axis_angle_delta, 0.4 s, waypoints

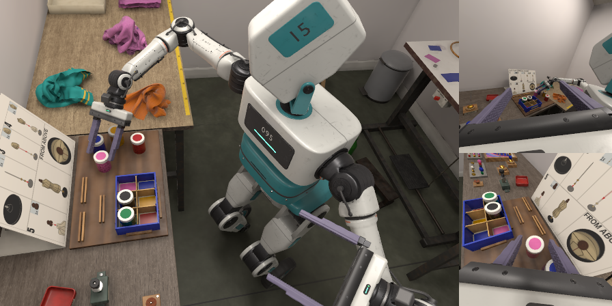R 532 -366 92, 58 42 -70, 58 -81 0, 70. L 352 295 424, 39 -92 -7, -83 -39 40, 128. Base. Camera 646 393 1042, -42 -45 -79, -81 57 10

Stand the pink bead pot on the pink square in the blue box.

right position: 0.0 0.0 -0.9
base: 0.0 0.0 0.0
